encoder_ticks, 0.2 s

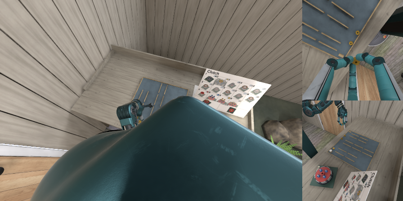R joints 34 -8 130 -23 -89 -150, 295 -197 181, -1 0 -100, -33 94 0, 12, tips 0 -6 151, 16 9 152, -16 9 152. Torso joints 830. Base. Head -53 63. Camera 74 -50 885, 27 -36 -89, -79 -61 0
2438,1961,3529,1790,1040,342,12,0,-6,151,16,9,152,-16,9,152,830,0,0,2048,1450,2763

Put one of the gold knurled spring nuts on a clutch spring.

2437,1962,3528,1789,1040,343,0,0,-3,150,4,5,146,-3,6,146,830,-53,0,2049,1451,2763
